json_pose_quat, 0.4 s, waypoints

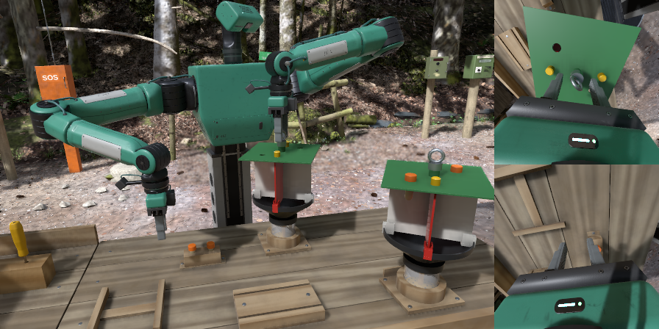R 484 -349 931, 0 0 -100, -99 14 0, 41. L 432 33 1147, 0 0 -100, -78 62 0, 54. Base. Camera 1353 -361 1368, -91 28 -29, 30 95 -4
{"right": {"position": [0.484, -0.349, 0.931], "rotation": [0.001, 0.656, -0.755, 0.000], "gripper": 0.041}, "left": {"position": [0.432, 0.033, 1.147], "rotation": [0.002, -0.434, 0.901, 0.002], "gripper": 0.054}, "base": [0.000, 0.000, 0.000]}

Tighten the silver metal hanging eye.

{"left": {"position": [0.432, 0.034, 1.147], "rotation": [0.003, -0.655, 0.756, 0.001], "gripper": 0.014}}
